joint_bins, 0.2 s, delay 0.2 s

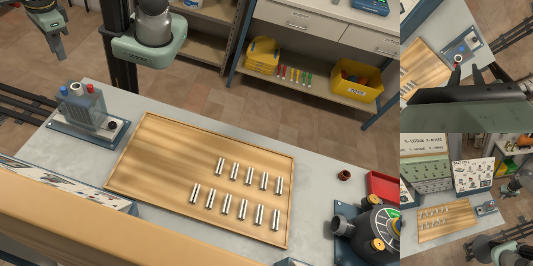R joints 63 14 -44 101 10 69 12, -37 -449 290, 0 0 -100, -86 51 0, 27. Torso joints 576. Base. Camera 421 -898 757, -6 59 -81, 95 28 13

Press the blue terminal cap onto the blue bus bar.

done
